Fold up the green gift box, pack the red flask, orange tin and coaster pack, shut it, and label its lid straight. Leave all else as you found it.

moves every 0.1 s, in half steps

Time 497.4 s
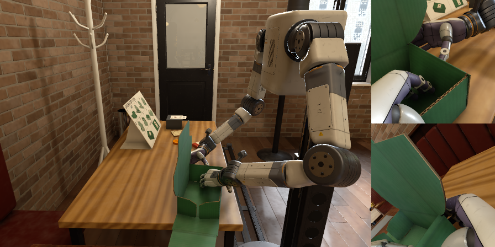C519 R511637491519523404402493479087t515495624i521597626m504598625r487597622l472598606e586583567 L533648475523586546582508443094t515508623i520404626m504394625r484398623l471396602e586572381

Rt500504501 Lt501500500r498509503
L512524507r498508502
Rt500505501 Li501501500r498507502
Li501502501r498507502
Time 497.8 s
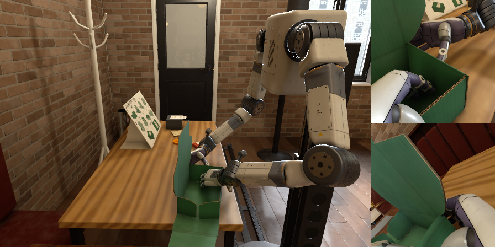C519 R511637491519523404402493479087t515495624i521597626m504598625r487597622l472598606e586583567 L533648476524586546582508443095t516508623i521404626m504394625r487397623l472395602e586573381

R500502493 Lr498507502
Ri501497500 Lt499499500r498506502
hold
Lr497506501
Rt500505501 Lr496506501
Li500499499
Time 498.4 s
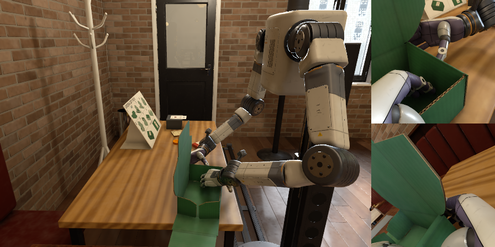C519 R511637491519523404402493479087t515496624i521597625m504598625r487597622l472598606e586583567 L534648476525585546582506443093t516508623i521405627m504394625r488394622l472395602e586573382

Ri500497500 Li500498499r496506502
Rt500504501i500499501m500501500r500502500l500501499
R496502495t500503501i500500501m500502500l500502499 Lr495506502
R492502494 Lt499500500
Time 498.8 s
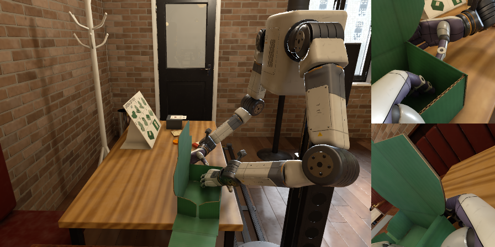C519 R511637491519523405402493479088t515495625i521598626m504599625r487599622l472598606e586583567 L534649476525585546582506443093t516508623i520405626m504394625r488394622l472395602e586573382

R491502498500512500500 Lr495506502
R495502506500526497500i500501500
R502504511501536496500 Li501499500
R502504514501540496500
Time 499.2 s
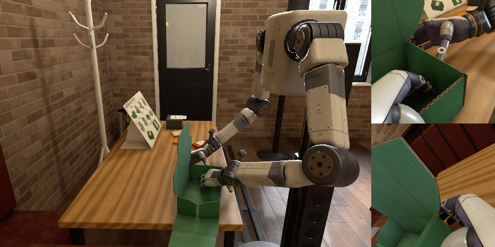C519 R510637493503523403400496496091t515493624i521599626m504599625r487599622l472599605e593584565 L534649476525585546582506443094t516508623i521405626m504394625r488393621l472395602e586573382

R500502513501542496500
R500502513501542496500t499506501e570502460 Li501500500
R499504512501540496500
R497504510501540496500m500499500l500499501 Lr494506502
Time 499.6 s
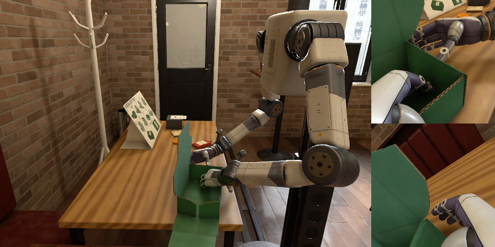C519 R510637497477524406403499523093t514491623i521599626m504599625r487599622l472599605e607584559 L534649476525585546582506443094t516508623i521405626m504394625r488393621l472395602e586573382

R498504506502532497500t501507502r500498500l500498501
R500502500503518500500t501517503i499495501m500496500r500495500l500496502 Li501501500
R498502493t502526503i499490501m500494500 Li501501501
R497502490t502537502i499485502m500492500
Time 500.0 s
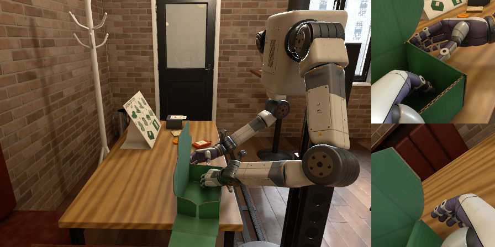C519 R511638499469526409405500532079t512499625i520592627m504594625r487595622l472596607e614583553 L534649476525585546582507443093t515508623i521405627m504394625r488393621l472395602e586573382

R497500490500504503500t503529501i500490501r500498500l501498501
R496498489t504528498i500490500m500494500r500497500l501498501
R496498489t504512498i500495499r500496500l500497501
R497500490500504503500t504519494i500489498m500490499r500496500l500497501 Li501499499r494506503
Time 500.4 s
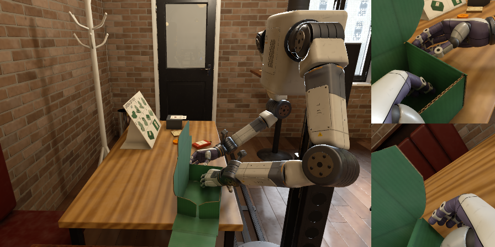C519 R512638498468526409406498533042t513526625i520580627m504587625r487591622l472592608e615583551 L534649476525585546582507443093t515508623i521406627m504394625r488393621l472395602e586573382

R499500492t504510496i500492498m500492499 Li501498499
R499500494t502500499i500495498m500493500r500494500l500497501 Li501498500
R500500497t500478503i501508500m500502501l500496501 Li501499500r494506502
R501500498502500501500t500480503i501507500m500500501r500492500l500493501
